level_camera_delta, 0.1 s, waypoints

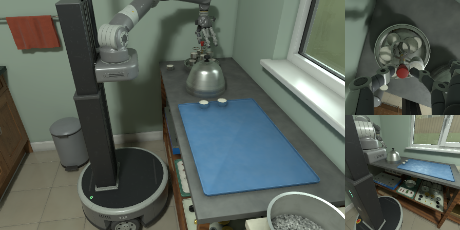R 202 528 1774, 0 100 0, 50 0 -86, 35, tips 0 -30 176, 30 112 167, 0 28 178, -30 112 167. Base. Camera 1508, -1 54 84, 100 2 0

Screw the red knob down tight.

R500499500500402500499t500501500i500512491m500500500r500512491 B500500500
